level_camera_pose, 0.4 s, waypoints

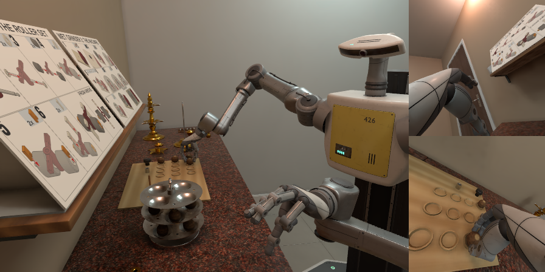R -102 520 1408, 0 100 0, -94 0 34, 28, tips 15 28 134, 25 72 135, 7 73 135, -11 44 66. L 90 321 465, -76 46 -45, 27 87 42, 104, tips 9 10 133, 25 -111 135, 7 -113 136, -11 -44 71. Base. Camera 558, -1 27 96, 100 5 0
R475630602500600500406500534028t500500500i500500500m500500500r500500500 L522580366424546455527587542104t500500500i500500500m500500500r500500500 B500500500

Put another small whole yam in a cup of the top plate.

R474628602500600500406500534014t501510498i499494499m500496499r500501495 Li501498499m500501500
